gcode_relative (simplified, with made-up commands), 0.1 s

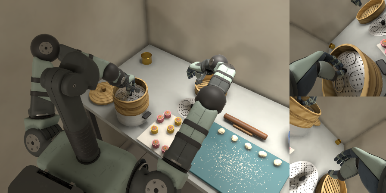R 662 -99 159, 6 12 -99, 50 86 13, 30, tips 12 18 104, 18 60 105, 3 61 105, -11 61 102. L 490 131 154, 2 5 -100, -98 -18 -3, 8, tips 12 -28 104, 20 -47 105, 6 -50 105, -8 -35 48. Base. Camera -239 -384 1022, 60 36 -72, 45 -89 -7

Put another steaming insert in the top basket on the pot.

T1 G91 G1 X0.0 Y0.0 Z0.0 A0.0 B0.0 C0.0 S30.1
T2 G91 G1 X0.0 Y0.0 Z0.0 A0.0 B0.0 C0.0 S0.0
T2 M100 (thumb) -1.0 4.0 0.0
T2 M100 (middle) 0.4 -3.6 1.3
